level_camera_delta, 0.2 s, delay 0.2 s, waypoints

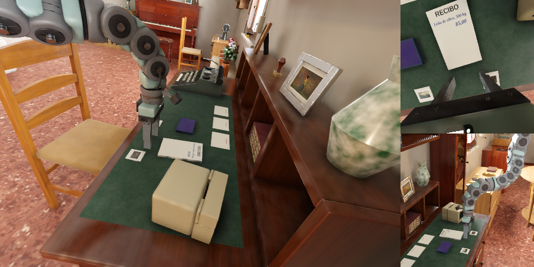R -108 403 541, 0 100 0, -11 0 -99, 68. Camera 435, 9 55 83, 99 -15 0

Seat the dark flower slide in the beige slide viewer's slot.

R494508453501500499500
